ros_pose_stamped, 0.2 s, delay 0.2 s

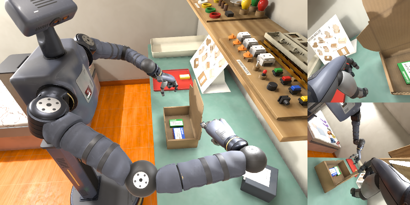R 595 -183 1070, 5 58 -81, -49 72 49, 32, tips 15 14 125, 15 80 126, 6 44 74, -10 40 66, -22 39 59. L 490 205 970, 5 -4 -100, -94 -33 -3, 42, tips 15 -8 125, 15 -85 125, 6 -44 74, -10 -40 66, -21 -39 60. Base. Camera 379 -629 1664, 2 74 -68, 100 -6 -4
right_pose: {position: {x: 0.5947, y: -0.1832, z: 1.0695}, orientation: {x: -0.232, y: 0.923, z: 0.290, w: 0.098}}
right_gripper: {position: 0.0325}
right_thumb: {thumb_x: 0.0147, thumb_y: 0.0141, thumb_z: 0.1247}
right_index: {index_x: 0.0151, index_y: 0.0796, index_z: 0.1255}
right_middle: {middle_x: 0.0062, middle_y: 0.0435, middle_z: 0.0740}
right_ring: {ring_x: -0.0103, ring_y: 0.0403, ring_z: 0.0659}
right_little: {little_x: -0.0215, little_y: 0.0391, little_z: 0.0592}
left_pose: {position: {x: 0.4905, y: 0.2046, z: 0.9702}, orientation: {x: 0.815, y: -0.579, z: 0.031, w: 0.002}}
left_gripper: {position: 0.0416}
left_thumb: {thumb_x: 0.0151, thumb_y: -0.0078, thumb_z: 0.1246}
left_index: {index_x: 0.0151, index_y: -0.0850, index_z: 0.1254}
left_middle: {middle_x: 0.0063, middle_y: -0.0436, middle_z: 0.0738}
left_ring: {ring_x: -0.0095, ring_y: -0.0400, ring_z: 0.0663}
left_little: {little_x: -0.0210, little_y: -0.0388, little_z: 0.0597}
base: {forward: 0.0000, left: 0.0000, turn_left: 0.000}

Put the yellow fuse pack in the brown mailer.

right_pose: {position: {x: 0.5947, y: -0.1831, z: 1.0696}, orientation: {x: -0.233, y: 0.923, z: 0.290, w: 0.099}}
right_gripper: {position: 0.0323}
right_thumb: {thumb_x: 0.0147, thumb_y: 0.0149, thumb_z: 0.1247}
right_index: {index_x: 0.0151, index_y: 0.0798, index_z: 0.1255}
right_middle: {middle_x: 0.0062, middle_y: 0.0440, middle_z: 0.0732}
right_ring: {ring_x: -0.0104, ring_y: 0.0405, ring_z: 0.0659}
right_little: {little_x: -0.0209, little_y: 0.0389, little_z: 0.0584}
left_pose: {position: {x: 0.5264, y: 0.2756, z: 0.9699}, orientation: {x: 0.892, y: -0.449, z: 0.055, w: -0.001}}
left_gripper: {position: 0.0346}
left_thumb: {thumb_x: 0.0151, thumb_y: -0.0134, thumb_z: 0.1246}
left_index: {index_x: 0.0151, index_y: -0.0777, index_z: 0.1255}
left_middle: {middle_x: 0.0063, middle_y: -0.0436, middle_z: 0.0740}
left_ring: {ring_x: -0.0095, ring_y: -0.0400, ring_z: 0.0652}
left_little: {little_x: -0.0213, little_y: -0.0392, little_z: 0.0593}
base: {forward: -0.0002, left: 0.0000, turn_left: 0.000}
